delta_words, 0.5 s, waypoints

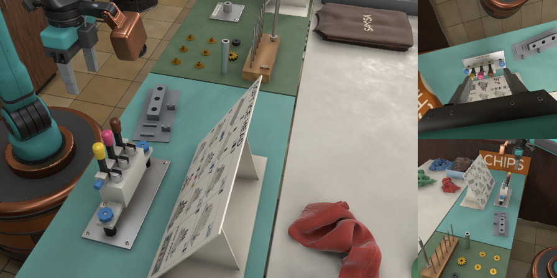R -249 454 635, 0 100 -1, 26 1 97, 70. Camera 1572, 0 70 71, 100 0 0

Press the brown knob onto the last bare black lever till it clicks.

done
